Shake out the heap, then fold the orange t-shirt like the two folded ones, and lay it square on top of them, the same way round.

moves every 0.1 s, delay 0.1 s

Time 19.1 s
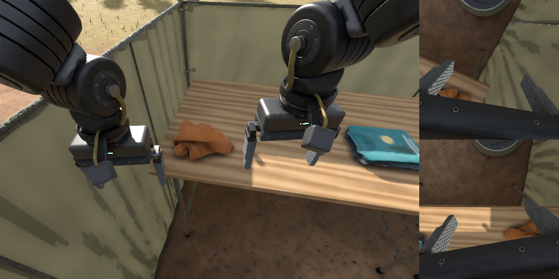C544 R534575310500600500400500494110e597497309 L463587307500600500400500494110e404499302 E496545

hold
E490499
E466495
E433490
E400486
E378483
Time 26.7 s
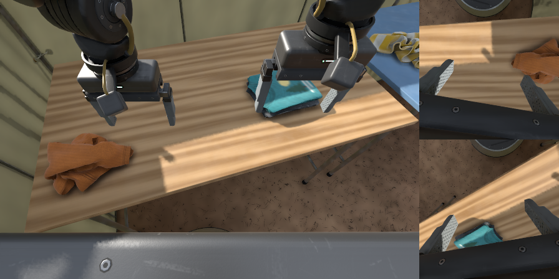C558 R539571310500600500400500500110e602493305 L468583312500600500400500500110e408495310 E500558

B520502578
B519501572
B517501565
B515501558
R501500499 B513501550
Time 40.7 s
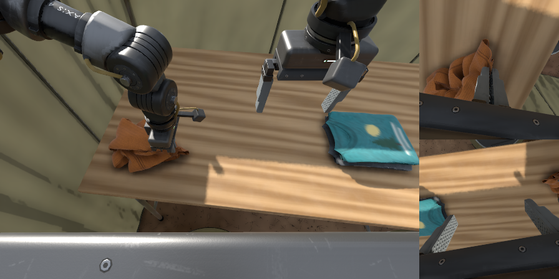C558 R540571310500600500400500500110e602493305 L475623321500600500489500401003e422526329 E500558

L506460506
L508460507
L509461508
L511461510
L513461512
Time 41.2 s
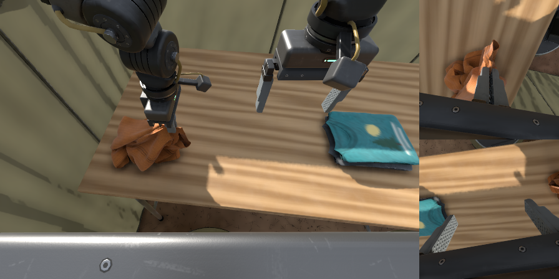C558 R540571310500600500400500500110e602493305 L480602325500600500489500401003e422511324 E500558

L514462513
L514463513e512475488
L513469512e513477489
L510477509e511481490
L506488505e507488493
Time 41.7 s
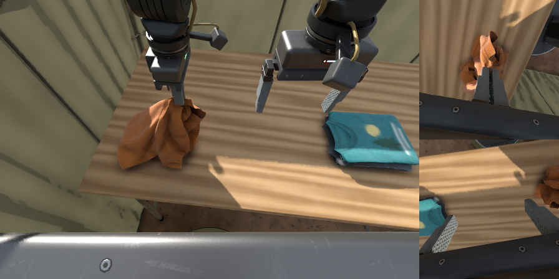C558 R539571310500600500400500500110e602493305 L486585331500600500489500401003e427499318 E500558

hold
hold
hold
hold
hold
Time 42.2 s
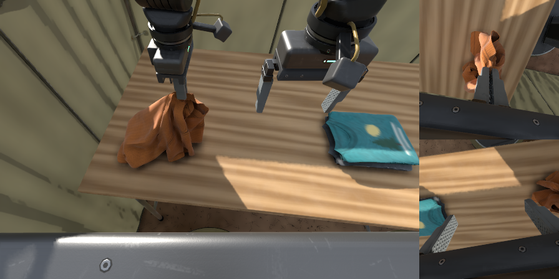C558 R540571310500600500400500500110e602493305 L487584332500600500489500401003e428498317 E500558

hold
hold
hold
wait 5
L502491502500500498500
L504482505500500495500
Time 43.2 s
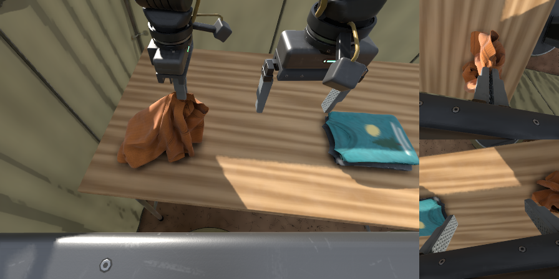C558 R540571310500600500400500500110e602493305 L487584332500600500489500401003e428498317 E500558

L505472507499500491500
L506467508498500489500
L507463510498500488500
L508463510499500488500
L508463510499500488500
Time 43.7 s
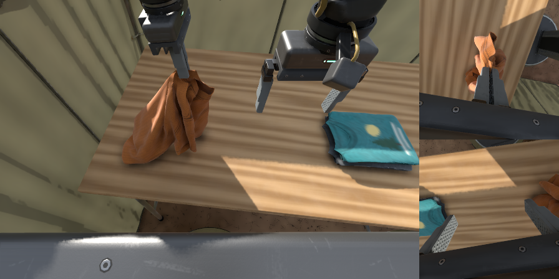C558 R540571310500600500400500500110e602493305 L490568336518598498489500401003e419494313 E500558

L508463509499500488500
L508463509499500488500
L507463510499500488500
L508463510498500488500
L508464510498499488500
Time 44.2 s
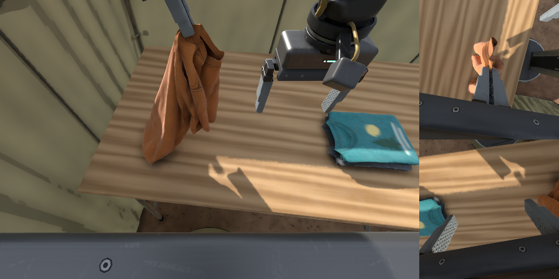C558 R540571310500600500400500500110e602493305 L494551341536593496488500401003e414493310 E500558

L508464510499500488500
L508463509499500488500
L507463509499500488500
L508463509499500488500
L508463510499500488500
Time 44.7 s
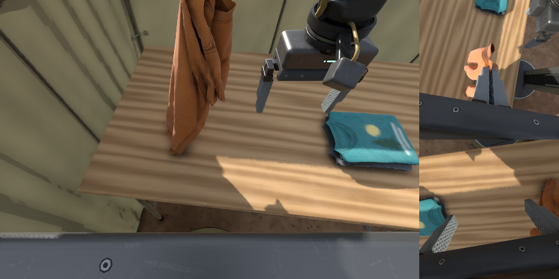C558 R540571310500600500400500500110e602493305 L498532346555583494489500401003e411492309 E500558

L508465510499500488500
L506470508499500490500
L505478506499500493500
L503487503499500496500
hold
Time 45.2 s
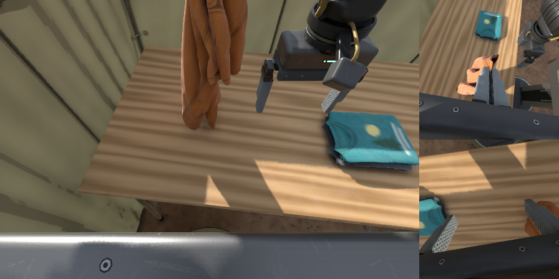C558 R540571310500600500400500500110e602493305 L501515350570571492488500401003e413491309 E500558

hold
hold
hold
hold
hold
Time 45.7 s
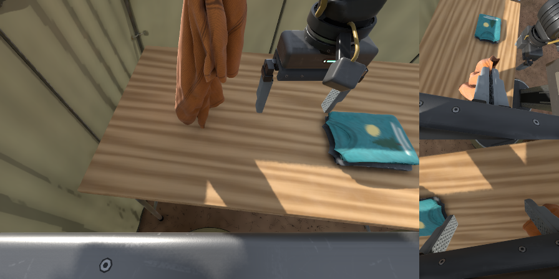C558 R540571310500600500400500500110e602493305 L501514350570571492488500401003e412491309 E500558

E500496
E499477
E498449
E497424
L500499500 E497419
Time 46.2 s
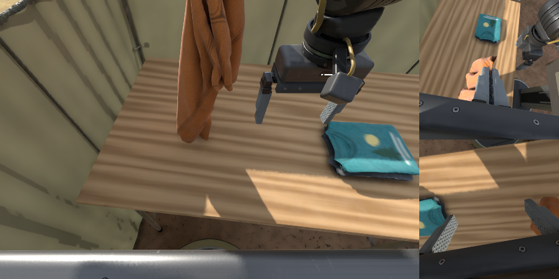C551 R539573309500600500400500500110e601495304 L501516349570571492489500401003e412493307 E500551

E497436
hold
hold
hold
hold
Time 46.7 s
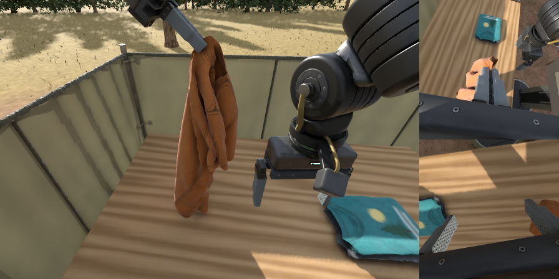C536 R538578307500600500400500499110e601500303 L499521346570571493490500400003e411498303 E499536

hold
hold
hold
hold
hold
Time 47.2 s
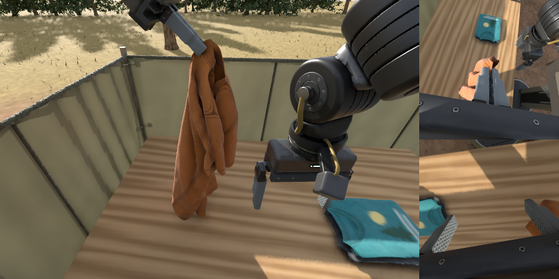C536 R538578307500600500400500499110e600500303 L499521346570571493490500400003e411498303 E499536

hold
hold
hold
hold
hold
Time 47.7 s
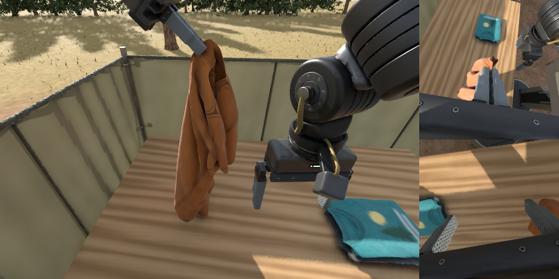C536 R538578307500600500400500499110e600500303 L499521346570571493490500400003e411498303 E499536

hold
hold
hold
hold
hold
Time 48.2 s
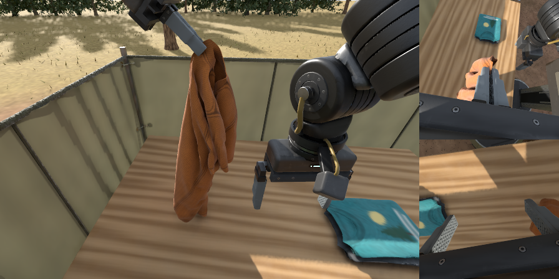C536 R538578307500600500400500499110e600500303 L499521346570571493490500400003e411498303 E499536

hold
hold
hold
hold
hold
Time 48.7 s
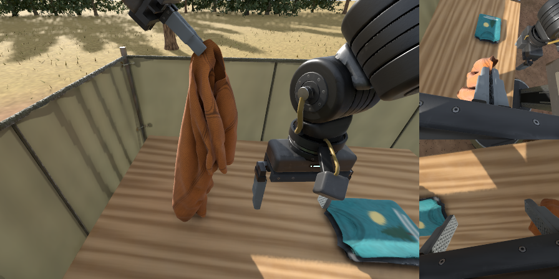C536 R538578307500600500400500499110e600500303 L499521346570571493490500400003e411498303 E499536

hold
hold
hold
hold
hold
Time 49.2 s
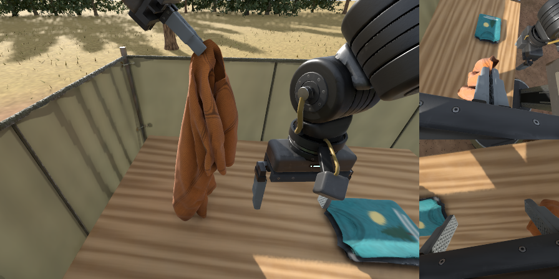C536 R538578307500600500400500499110e601500303 L499521346570571493490500400003e411498303 E499536

hold
hold
R501498502498503502500e506498495
R501495505495505505497e513498491
R501492508493508508500e520504492
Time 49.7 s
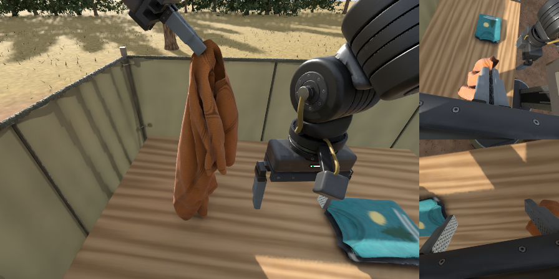C536 R539577308498600498400498501110e603500301 L499521346570571493490500400003e411498303 E499536

R502490510492510510495
R502490511491511510500
R502490511490511510500
R502490511490512510500
R502490511491512510497
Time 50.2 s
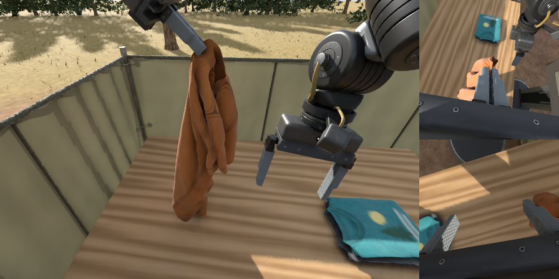C536 R539572313479597484404483521105e614506299 L499521346570571493490500400003e411498303 E499536

R502490511491511510500
R501490511490511511500
R501490511490511511500
R502490511491512510496
R502490511491512510500
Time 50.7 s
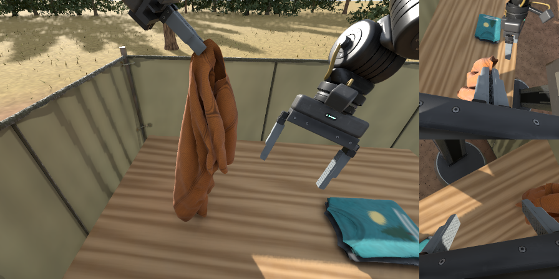C536 R540567319458587475415471544098e624515298 L499521346570571493490500400003e411498303 E499536

R502490511491512510500
R501490511490511510500
R501489511490511510496
R502490511490511511500
R502490511491511511500
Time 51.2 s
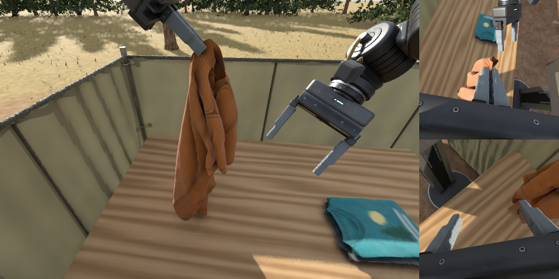C536 R541562324439574472430467564094e630523297 L499521346570571493490500400003e411498303 E499536

R502490510491512510500
R502489511491512510496
R501489511491511511500
R501490511490511511500
R502490511490512511500
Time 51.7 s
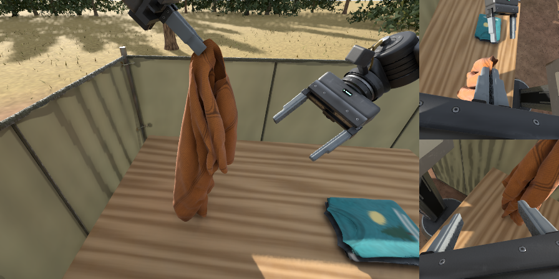C536 R542556330420555476453468583090e638536294 L499521346570571493490500400003e411498303 E499536

R502490511490512511497
R502489511491511510500
R502490511491511510500
R501490511491511511500
R501490511490512511496
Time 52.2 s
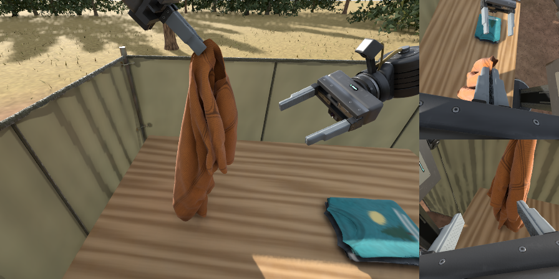C536 R543551336408536486477478595087e644548290 L499521346570571493490500400003e411498303 E499536

R502489510490512511500
R502490510491511510500
R502490511491511510500e507511490
R501490511491511510497
R501492509492510509500
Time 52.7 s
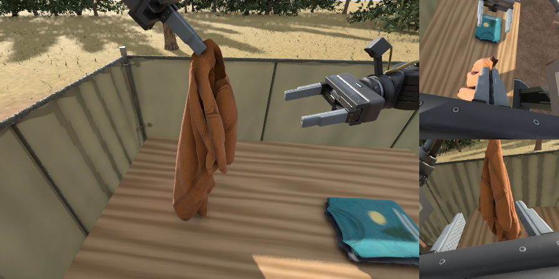C536 R544546342401517502500492600080e648555285 L499521346570571493490500400003e411498303 E499536

R501494506494507507500
R501496503497504504500
hold
hold
hold
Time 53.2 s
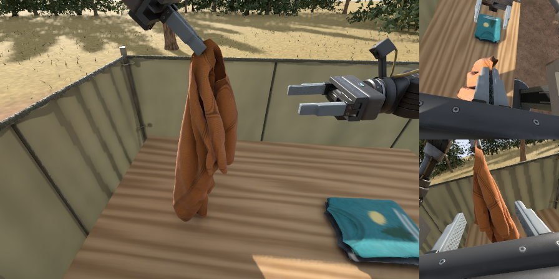C536 R544543345401509509509500600080e649557284 L499521346570571493490500400003e411498303 E499536

hold
R500500500 L500500499500496500500
L500500499500492500500
L499499500500488499500
L499499500500486499500
L499500500500484500500
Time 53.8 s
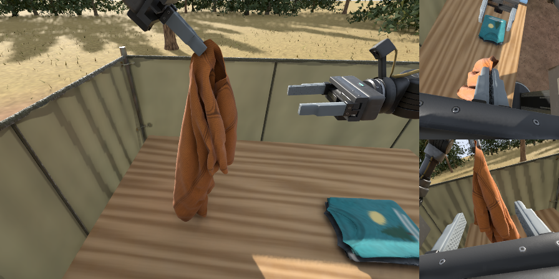C536 R544544345401509509509500600080e649557284 L499521346571570502503500400003e407500303 E499536

L500500500500484500500
L500499500501484500500
L500499499500484500500
L500499499500484500500
L500500500500484500500
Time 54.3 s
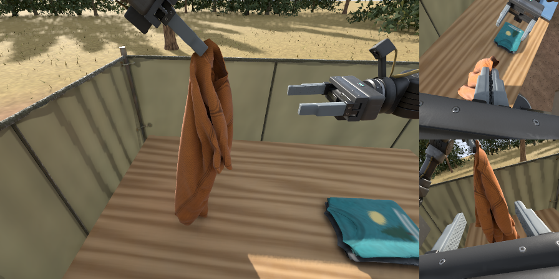C536 R544544345401509509509500600080e649557284 L499521346568570520528500404003e404500301 E499536

L500500500500484500500
L500500500500484500500
L500499500500484501500
L500499499500484501500
L500500499500484500500e508487492
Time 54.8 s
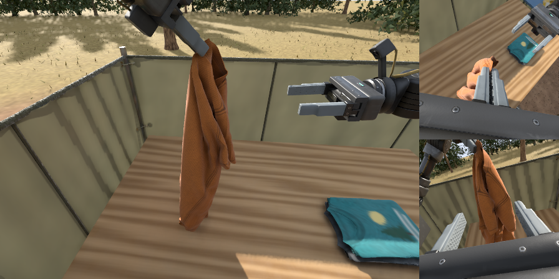C536 R544543345401509509509500600080e649557284 L499521347560571538554500416003e405497299 E499536

L500500499501484500500
L499500500500484500500
L500499500500484500500e514484489
L500500500500484500500e516481485
L500499499500484501500
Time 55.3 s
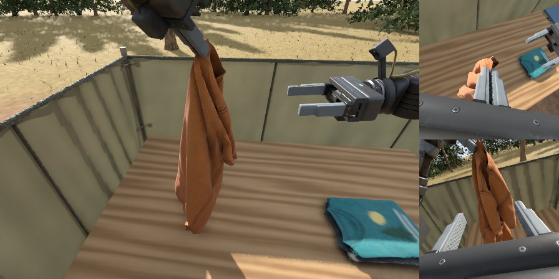C536 R544544345401509509509500600080e649557283 L499521346545570555578500437003e412488293 E499536

L500500499500484500500e520482485
L500500500500484500500e521481481
L499500500500484500500e523481480
L499499499500484500500e524482481
L500499499500487500500
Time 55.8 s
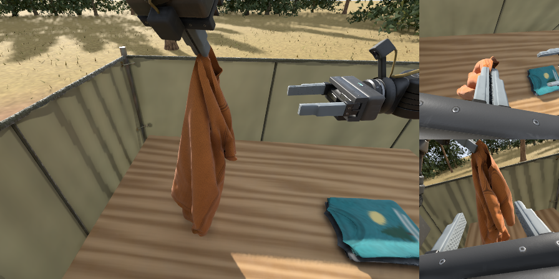C536 R544544345401509509509500600080e649557284 L499521346527571565592499462003e423479284 E499536

L500499500500490501500
hold
L499500500501498500500
hold
hold
